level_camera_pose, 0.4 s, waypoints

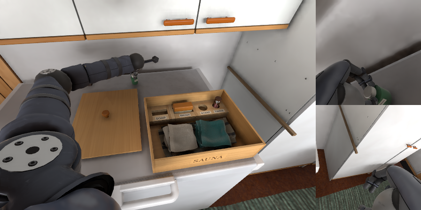R 468 310 48, 0 100 0, 60 0 80, 32, tips 15 23 124, 24 70 125, 6 71 125, -10 40 66, -21 39 60. L -140 469 713, -10 97 24, 38 26 -89, 18, tips 15 -29 123, 23 -62 125, 6 -62 124, -9 -40 59, -21 -39 53. Base. Head 37 45. Camera 544, 0 71 71, 100 0 0
R617578262500600500560500580032t500500500i500500500m500500500r500500500l500500500 L465617428490597524538526411018t500500500i500500500m500500500r500500500l500500500 B500500500 E500500

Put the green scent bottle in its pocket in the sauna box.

R617578262500600500560499580033 L483609416490597523539525412003t502486496i499507498m500506497l500499499 E498500
